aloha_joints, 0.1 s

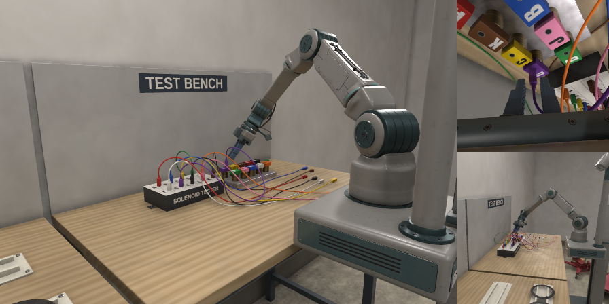R joints 29 46 13 88 36 42 -101, 677 -98 111, 33 45 -83, -82 58 -2, 20. Torso joints 560. Base. Camera -201 786 377, 70 -69 -20, -70 -71 -1
[0.499, 0.806, 0.224, 1.535, 0.621, 0.737, -1.770, 0.18, 0.560, 0.000, 0.000, 0.000]

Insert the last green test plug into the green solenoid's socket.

[0.461, 0.717, 0.162, 1.545, 0.521, 0.780, -1.736, 0.18, 0.560, 0.000, 0.000, 0.000]
